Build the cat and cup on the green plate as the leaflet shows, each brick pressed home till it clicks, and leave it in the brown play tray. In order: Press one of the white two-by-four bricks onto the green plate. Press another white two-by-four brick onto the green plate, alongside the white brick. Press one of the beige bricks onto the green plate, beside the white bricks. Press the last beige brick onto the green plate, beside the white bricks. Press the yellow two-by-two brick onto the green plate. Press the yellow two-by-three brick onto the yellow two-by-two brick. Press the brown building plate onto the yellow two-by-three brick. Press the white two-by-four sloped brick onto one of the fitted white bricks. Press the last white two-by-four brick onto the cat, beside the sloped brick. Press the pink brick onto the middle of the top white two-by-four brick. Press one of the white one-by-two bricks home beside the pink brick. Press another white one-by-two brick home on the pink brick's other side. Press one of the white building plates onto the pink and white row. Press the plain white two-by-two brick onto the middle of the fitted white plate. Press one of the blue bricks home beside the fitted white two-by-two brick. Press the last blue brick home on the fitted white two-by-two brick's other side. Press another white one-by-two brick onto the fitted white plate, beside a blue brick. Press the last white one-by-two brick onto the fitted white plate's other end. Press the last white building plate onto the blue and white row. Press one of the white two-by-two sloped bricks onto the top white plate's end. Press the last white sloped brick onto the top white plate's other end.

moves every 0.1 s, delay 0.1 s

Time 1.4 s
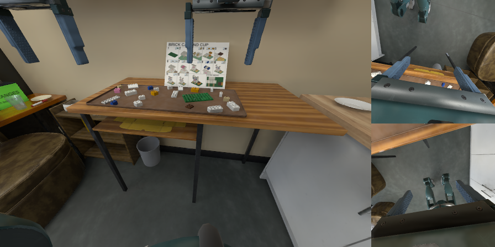C534 R516511330499600500599501485110e559475271 L434509326499600500401499516110e396482267

hold
R500498500 L500498500
R500493500e500493500 L500493500e500493500
R500487500e500486500 L500487500e500486500
R500481500e500481500 L500481500e500481500
R500476500e499480500 L500476500e501478500
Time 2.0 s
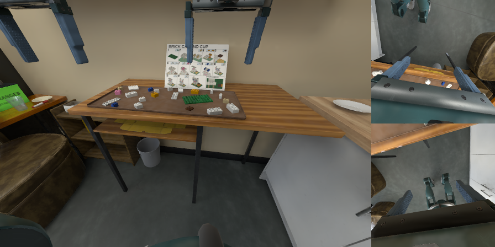C535 R516510330499600500599501485110e559476271 L434508326499600500401499516110e396483267

R500475500e498479501 L500475500e502478500
R500478500e499480500 L500478500e501479500
R500480500e500480500 L500480500e500480500
R500480500e500480500 L500480500e500480500
R500481500e501480500 L500481500e499480500
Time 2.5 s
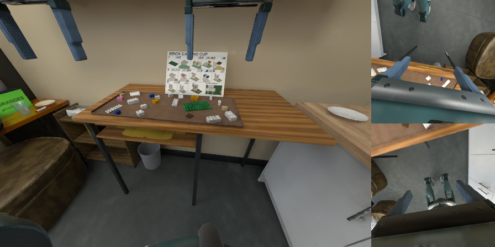C535 R516509330499600500599501485110e559476271 L434507326499600500401499516110e397483267

R500479500e500480500 L500479500e500479500
R500479500e500479500 L500479500e500479500
R500480500e500479500 L500480500e499480500
R500480500e500479500 L500480500e499480500
R500480500e500480500 L500480500e500480500
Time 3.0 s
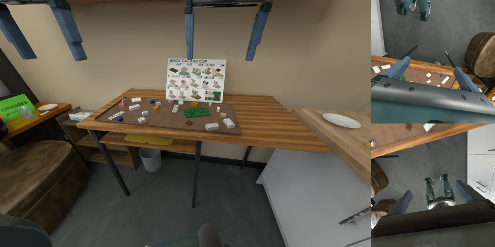C534 R516509330499600500599501485110e559476271 L434507326499600500401499516110e397483267

R500480500e500480500 L500480500e500480500
R500482500e501480500 L500482500e499480500
R500486500e502479499 L500486500e497481500
R500492500e502485499 L500491500e497487500
R500497500 L500497500
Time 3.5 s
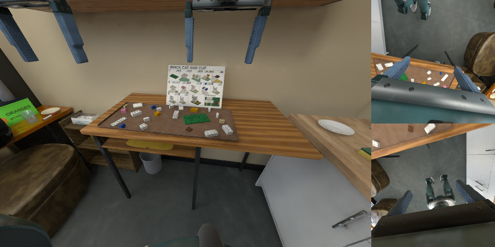C534 R516511330499600500599501485110e559476271 L434508326499600500401499516110e396483267

hold
hold
hold
hold
Le503496496
L500500500e507493493
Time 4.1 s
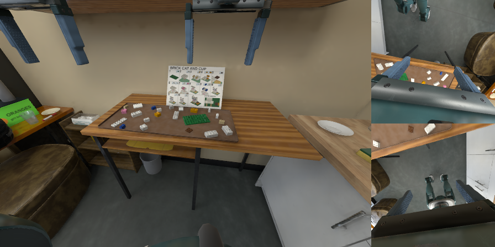C534 R516511330499600500599501485110e559475271 L434509326499600500401499516110e396483267

Le509491491
R502505500 L493499507505500500500e505493488
R506514500499499500500 L479498520513500500500e494501488
R510523501497498500500 L464495532521500500500e482511488
R514531502496498500500e524510511 L452491540527501502500
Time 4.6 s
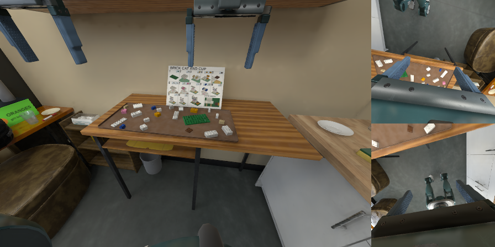C534 R517513330499600500599501485110e561475271 L430508330499600509401498515110e398480262

R516536502496498500500 L445488542530502506500
R517537502496498501500 L442485539530503509500
R516537502496498500500 L440482535529504512500
R516537501496497500500e515509507 L440480530528505515500
R516537502496497500500 L440479527527505519500
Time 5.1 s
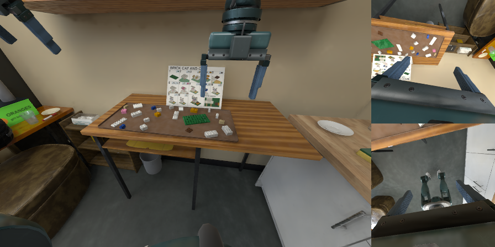C534 R525532331499600492599500489110e573480276 L400501350490581557403478514110e384492255

R516536502496498500500e518515511 L438476524527506523500
R517537502496498500500e521520513 L441475521526506526500
R516536502497497501500e518518511 L449477518524506528500
R514530501497498500500 L462480513519506527500
R509520500498499500500 L476485509514504523500
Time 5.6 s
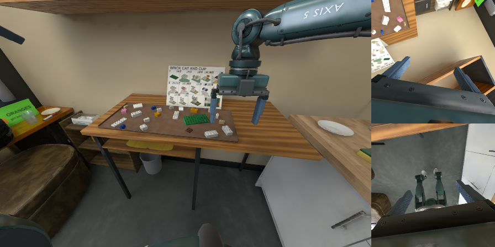C535 R534552332499599485600500494110e582488282 L369489362473538588423436504110e372512252

R505510500 L485488506511503519500e493524503
R502504501 L487489506510503518500e494525505
L489489506511504521500e495527509
L493488508512505526500e496522501
L501488508513506529500e498508492
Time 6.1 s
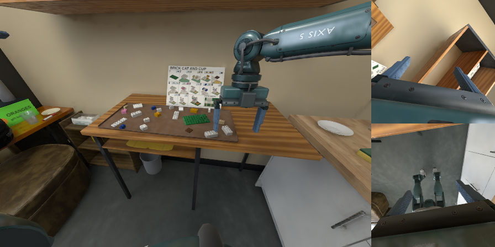C534 R537558332499599483600500495110e584491283 L358482365471507595455411493110e368527255

L508490507514507532500
L516493507513507533500
R500499500 L524495507513507533500
L528497506512507530500
L526499503509506523500
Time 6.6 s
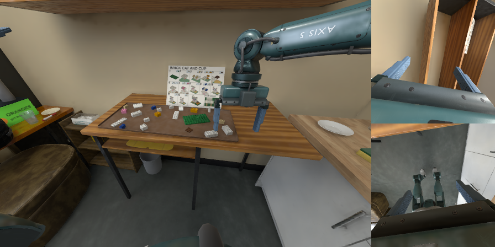C534 R537558332499599484600500495110e584491283 L364477369490472595510404473110e367529251

L524501502507505518500
L524501502507505517500
L530502502509506520500
L540505500511508526500
L550508498514509530500
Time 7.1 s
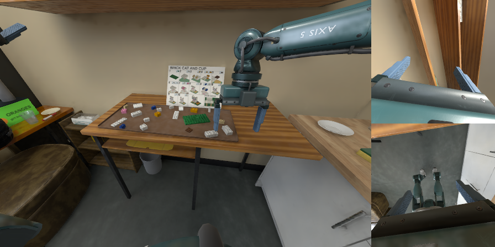C534 R537558332499599484600500495110e584491283 L378478371514458590542420457110e367532254

L555512496515510532500
L558515494516511532500
L560520491516511532500
L559522488516512530500
L555524486516513529500
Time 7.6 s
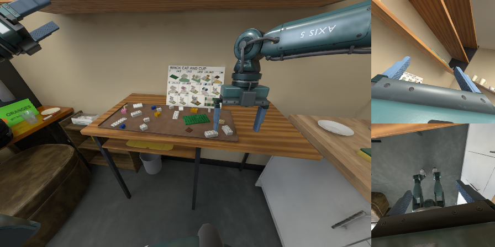C535 R537558332499599484600500495110e584491283 L408485369555457572566470431110e367537261

L546524486515512525500
L536521488512510520500
L529518489510508517500
L527518489509508516500
L530523487511510518500
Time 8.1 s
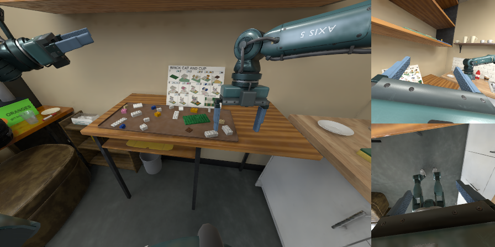C535 R537558332499599484600500495110e584491283 L431497363583474549554516417110e369543270

L535530483514513522500
L536536479516515526500
L533540478517517527500
L528542478517518527500
L522543479516518526500
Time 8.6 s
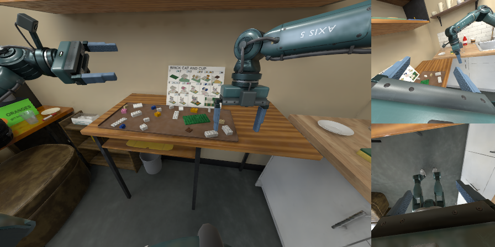C534 R537558332499599484600500495110e584491283 L449514354597504523518554417110e373547279

L515543479516519527500
L509542481515520527500
L503538484513518524500
L498529489510515520500
L495523491508513517500
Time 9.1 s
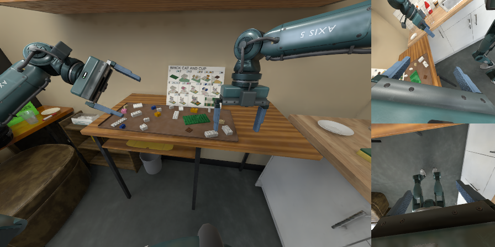C535 R537558332499599483600500495110e584491283 L457537344588548497461569439110e378549289

L495521492507512516500
L491523492507513518500
L484526492509517523500
L478526493509520526500
L473523495508520528500e507487510
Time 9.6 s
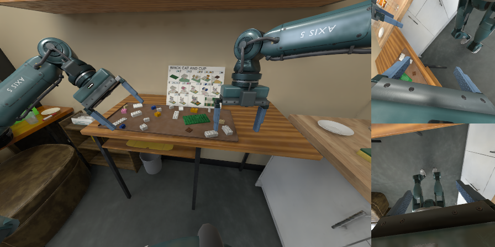C534 R537558332499599484600500495110e584491283 L453550339563577486425555464110e382548295

L470517497507518527500e503479506
Re500501500 L470509498505515524500e501476502
Re500500500 L472505499503513522500e499471498
L475502500503511519500e498465494
L479500500502508515500e498468492
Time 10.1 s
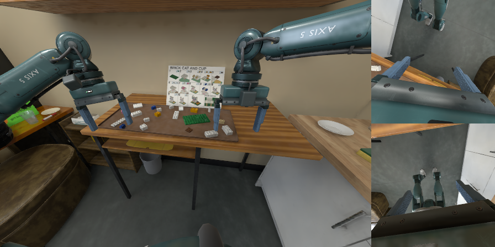C535 R537558332499599483600500495110e584491283 L438558337516597482401515497110e384537297

L486499500501504510500e500480496
hold
hold
hold
hold
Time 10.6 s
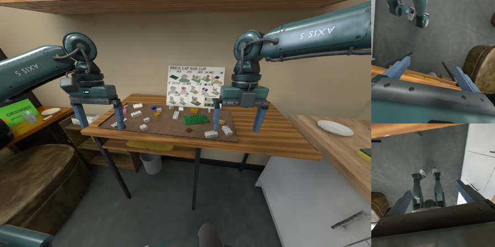C535 R537558332499599483600500495110e584491283 L432558337499599483400500504110e384528295

B503502499
B510506498
B520511496
B530517494
B538522491
B545525490
